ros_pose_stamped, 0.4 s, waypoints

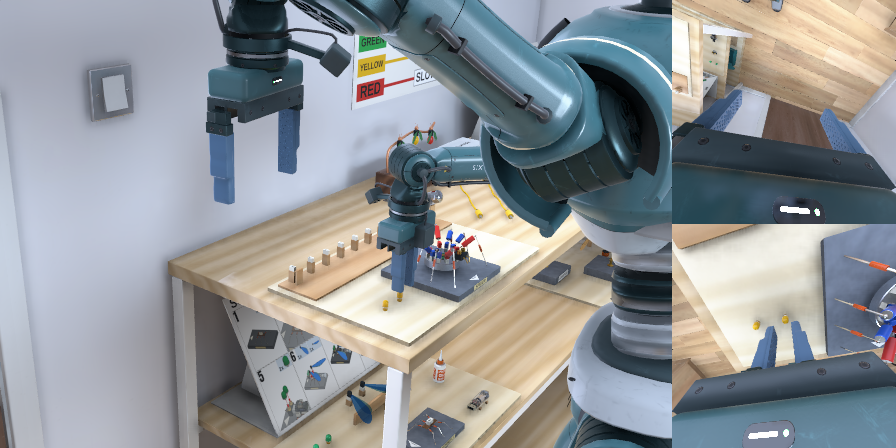R 387 -201 50, 0 0 -100, -14 -99 0, 22. L 370 265 372, 0 0 -100, 0 100 0, 110. Base. Camera -93 944 647, 44 -82 -37, -87 -49 3
right_pose: {position: {x: 0.3875, y: -0.2013, z: 0.0501}, orientation: {x: -0.998, y: 0.070, z: 0.001, w: 0.002}}
right_gripper: {position: 0.0217}
left_pose: {position: {x: 0.3704, y: 0.2648, z: 0.3721}, orientation: {x: -0.001, y: 1.000, z: 0.000, w: 0.000}}
left_gripper: {position: 0.1100}
base: {forward: 0.0000, left: 0.0000, turn_left: 0.000}

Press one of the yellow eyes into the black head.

right_pose: {position: {x: 0.3900, y: -0.2054, z: 0.0289}, orientation: {x: -0.998, y: 0.070, z: 0.001, w: 0.003}}
left_pose: {position: {x: 0.3705, y: 0.2648, z: 0.3721}, orientation: {x: -0.001, y: 1.000, z: 0.000, w: 0.000}}
base: {forward: -0.0001, left: -0.0001, turn_left: 0.000}
